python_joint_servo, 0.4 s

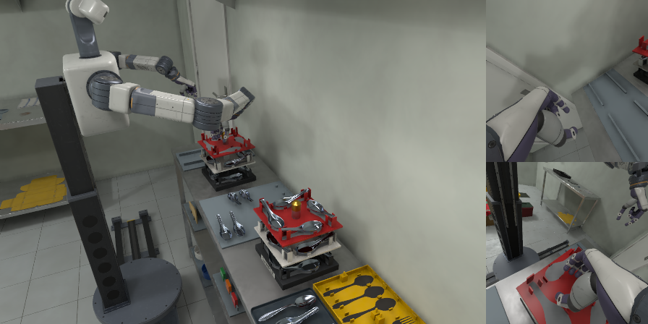R joints 74 32 -86 78 117 -83 -69, 492 -108 223, -22 -10 -97, -42 91 0, 45, tips 15 17 124, 21 77 125, 4 77 125, -13 78 122, -28 80 109. L joints 71 76 -78 127 52 -65 57, 490 303 291, 0 0 -100, -100 0 0, 19, tips 15 -23 124, 15 -70 126, 6 -43 73, -10 -40 66, -21 -39 59. Torso joints 851. Base. Camera 8 -1467 847, 35 81 -46, 90 -42 -5
right.servo_j([1.294, 0.565, -1.496, 1.361, 2.046, -1.443, -1.209])
right.gripper.move(0.045)
right.move_thumb(0.015, 0.017, 0.124)
right.move_index(0.021, 0.077, 0.125)
right.move_middle(0.004, 0.077, 0.125)
right.move_ring(-0.013, 0.078, 0.122)
right.move_little(-0.028, 0.080, 0.109)
left.servo_j([1.245, 1.327, -1.366, 2.208, 0.909, -1.139, 1.000])
left.gripper.move(0.019)
left.move_thumb(0.015, -0.023, 0.124)
left.move_index(0.015, -0.070, 0.126)
left.move_middle(0.006, -0.043, 0.073)
left.move_ring(-0.010, -0.040, 0.066)
left.move_little(-0.021, -0.039, 0.059)
torso.move(0.851)
base.move(0.000, 0.000, 0.000)

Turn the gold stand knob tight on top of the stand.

right.servo_j([1.299, 0.452, -1.469, 1.148, 2.045, -1.513, -1.285])
right.move_middle(0.004, 0.077, 0.124)
right.move_ring(-0.012, 0.078, 0.122)
left.servo_j([1.245, 1.321, -1.366, 2.205, 0.907, -1.144, 1.002])
left.gripper.move(0.018)
left.move_middle(0.006, -0.044, 0.073)
